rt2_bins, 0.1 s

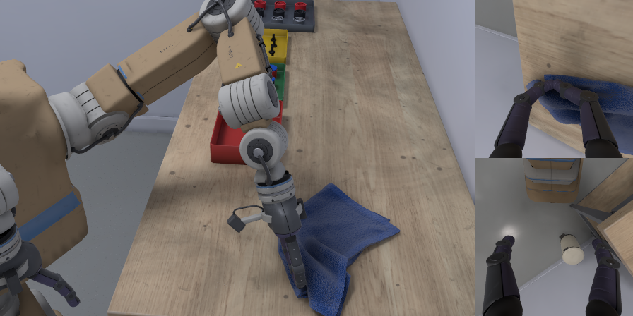R 283 22 968, 0 0 -100, 0 100 0, 126, tips 0 -74 146, 0 74 147. L 438 413 921, 43 -3 -90, -78 50 -38, 0, tips 0 5 144, 0 -4 146. Camera 851 -51 1603, -63 51 -58, 63 78 0

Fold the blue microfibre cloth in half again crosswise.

0 128 128 128 128 128 128 0 128 128 128 128 128 128 126 125 128 127 129 123 255 128 128 128 128 128 128
